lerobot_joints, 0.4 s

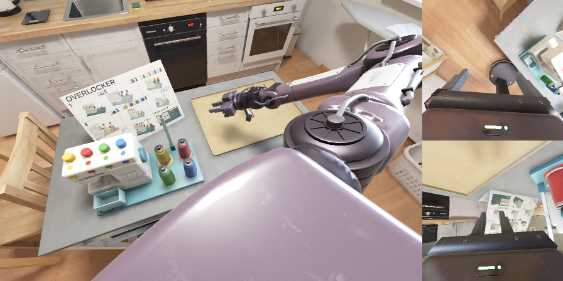R joints 70 95 -115 101 7 13 73, 484 -432 152, 76 34 -56, -41 91 0, 29. L joints -24 138 20 97 -73 42 138, 466 383 397, -4 0 -100, 29 -96 -1, 110. Torso joints 820. Base. Head -44 57. Camera 104 -50 717, 39 -38 -84, -70 -72 0
{"right_j1.pos": 69.7, "right_j2.pos": 94.7, "right_j3.pos": -114.5, "right_j4.pos": 101.2, "right_j5.pos": 7.5, "right_j6.pos": 13.3, "right_j7.pos": 72.8, "right_grip.pos": 26, "left_j1.pos": -23.8, "left_j2.pos": 138.0, "left_j3.pos": 19.7, "left_j4.pos": 96.6, "left_j5.pos": -73.2, "left_j6.pos": 42.2, "left_j7.pos": 138.0, "left_grip.pos": 100, "t1.pos": 820.1, "forward.pos": 0.0, "left.pos": 0.0, "turn_left.pos": 0.0, "pan.pos": -44.1, "tilt.pos": 57.3}

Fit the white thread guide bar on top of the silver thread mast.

{"right_j1.pos": 70.8, "right_j2.pos": 96.0, "right_j3.pos": -109.4, "right_j4.pos": 99.3, "right_j5.pos": -7.2, "right_j6.pos": 4.0, "right_j7.pos": 80.6, "right_grip.pos": 26, "left_j1.pos": -23.8, "left_j2.pos": 138.0, "left_j3.pos": 19.7, "left_j4.pos": 96.5, "left_j5.pos": -73.2, "left_j6.pos": 42.2, "left_j7.pos": 138.0, "left_grip.pos": 100, "t1.pos": 820.1, "forward.pos": 0.0, "left.pos": 0.0, "turn_left.pos": 0.0, "pan.pos": -44.0, "tilt.pos": 57.3}
